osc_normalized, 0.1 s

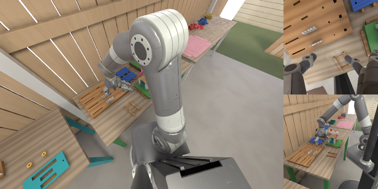R 477 258 175, 7 4 -100, 12 -99 -3, 90, tips 0 -58 176, 30 122 159, 0 56 178, -30 124 157. Base. Camera 8 143 813, 53 -11 -84, -20 -98 0

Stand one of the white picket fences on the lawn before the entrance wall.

[0.019, 0.123, -0.069, -0.025, 0.021, 0.161, -0.19, 0.000, 0.000, 0.000, 0.000, 0.000, 0.000, 0.000, 0.000, 0.000, 0.000, 0.000, 0.000, 0.000, 0.000, 0.000]
